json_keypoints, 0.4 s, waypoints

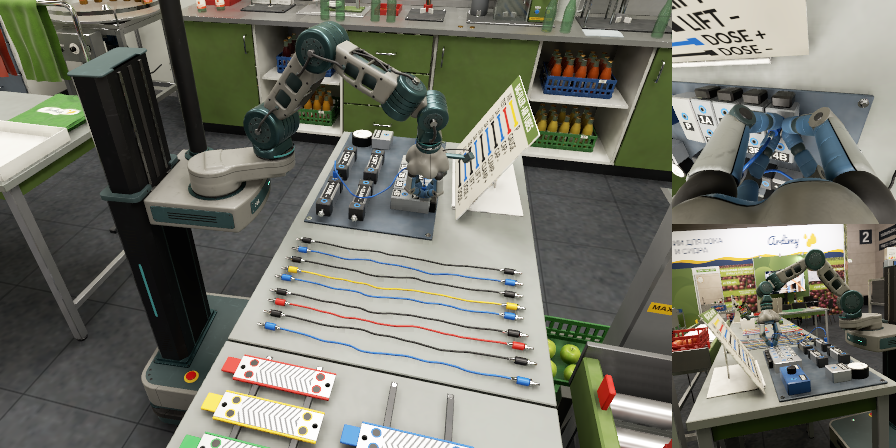R 622 40 923, 3 27 -96, -76 -62 -20, 5, tips 0 -15 155, 9 0 153, 0 9 153, -21 0 157. Base. Camera 572 -1043 1584, -14 80 -59, 99 17 -1
{"arm": {"points": [618.4, 8.3, 1038.3, 631.9, 48.1, 925.2, 612.7, 32.4, 920.2], "thumb": [0.0, -15.2, 155.0], "index": [8.7, 0.0, 152.9], "middle": [0.0, 9.0, 152.9], "ring": [-20.6, 0.0, 157.3]}, "base": [0.0, 0.0, 0.000]}

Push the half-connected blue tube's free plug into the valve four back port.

{"arm": {"points": [619.1, 10.6, 1026.8, 629.2, 47.8, 912.8, 614.0, 35.3, 909.1], "thumb": [0.0, 3.7, 144.1], "index": [-14.4, 0.0, 135.8], "middle": [0.0, -14.0, 135.9], "ring": [14.9, 0.0, 134.4]}, "base": [0.1, 0.0, 0.000]}
